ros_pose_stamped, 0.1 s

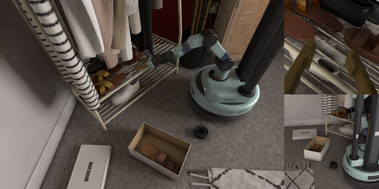R 567 -4 374, 86 -29 -42, -30 -95 3, 52. Camera 436 767 988, 11 -64 -76, -99 -7 -9
pose: {position: {x: 0.5668, y: -0.0039, z: 0.3745}, orientation: {x: 0.834, y: -0.119, z: 0.529, w: 0.096}}
gripper: {position: 0.0519}

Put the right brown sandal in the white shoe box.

pose: {position: {x: 0.5723, y: -0.0559, z: 0.3865}, orientation: {x: 0.821, y: -0.197, z: 0.517, w: 0.140}}
